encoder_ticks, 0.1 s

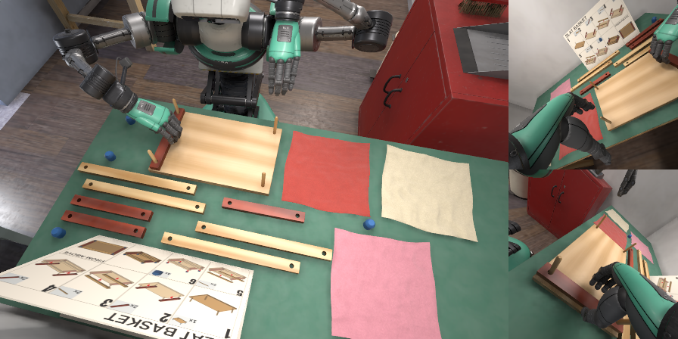R joints 125 51 -79 97 121 -78 -38, 556 -111 860, -1 0 -100, 4 100 0, 44, tips 15 17 124, 21 76 125, 4 76 126, -12 77 122, -27 79 109. L joints 156 66 -75 125 102 -104 60, 438 200 995, 0 0 -100, -100 1 0, 89, tips 15 5 125, 21 -96 127, 4 -101 125, -12 -100 122, -28 -101 104. Torso joints 41. Base. Camera 1012 198 1511, -48 -4 -88, -10 99 1
3471,2625,1150,3152,3430,1158,1612,44,15,17,124,21,76,125,4,76,126,-12,77,122,-27,79,109,3820,2804,1200,3475,3205,870,2731,89,15,5,125,21,-96,127,4,-101,125,-12,-100,122,-28,-101,104,41,0,0,2048

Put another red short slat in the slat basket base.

3498,2608,1162,3124,3445,1127,1623,44,15,17,124,21,76,125,4,76,126,-12,77,122,-27,79,109,3786,2784,1184,3430,3160,900,2688,86,15,4,125,21,-100,125,4,-97,126,-12,-96,122,-28,-98,106,41,0,0,2048
